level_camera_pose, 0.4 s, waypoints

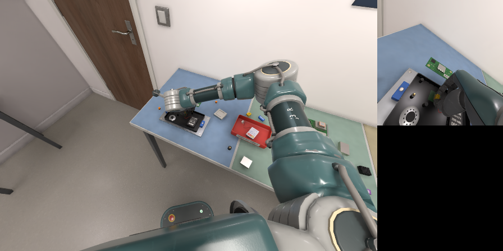R -23 563 462, -3 100 4, 50 -2 87, 0, tips 14 35 124, 16 56 125, 6 45 63, -10 43 56, -22 42 51. Base. Head -11 57. Camera 587, 0 83 55, 100 0 0
R494641365497600504550498587000t500500500i500500500m500500500r500500500l500500500 B500500500 E500500

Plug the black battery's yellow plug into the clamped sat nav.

R494641366497600504550498587000t507539479i509462476
